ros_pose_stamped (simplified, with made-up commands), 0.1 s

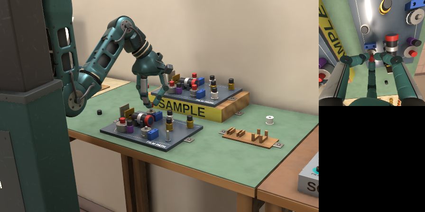R 334 -105 64, 0 0 -100, -61 79 0, 12, tips 0 -14 152, 12 7 152, -12 7 152. Base. Camera -693 -660 480, 84 43 -35, 44 -90 -6
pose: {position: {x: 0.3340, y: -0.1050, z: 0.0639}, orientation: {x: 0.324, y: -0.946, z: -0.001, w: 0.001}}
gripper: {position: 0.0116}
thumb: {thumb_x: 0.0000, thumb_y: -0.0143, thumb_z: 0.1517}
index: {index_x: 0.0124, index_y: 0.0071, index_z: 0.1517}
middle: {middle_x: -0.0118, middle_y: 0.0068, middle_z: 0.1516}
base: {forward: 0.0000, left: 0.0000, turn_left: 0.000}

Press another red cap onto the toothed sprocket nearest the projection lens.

pose: {position: {x: 0.3340, y: -0.1051, z: 0.0638}, orientation: {x: 0.324, y: -0.946, z: -0.001, w: 0.001}}
gripper: {position: 0.0000}
thumb: {thumb_x: 0.0000, thumb_y: -0.0085, thumb_z: 0.1493}
index: {index_x: 0.0063, index_y: 0.0021, index_z: 0.1486}
middle: {middle_x: -0.0049, middle_y: 0.0029, middle_z: 0.1479}
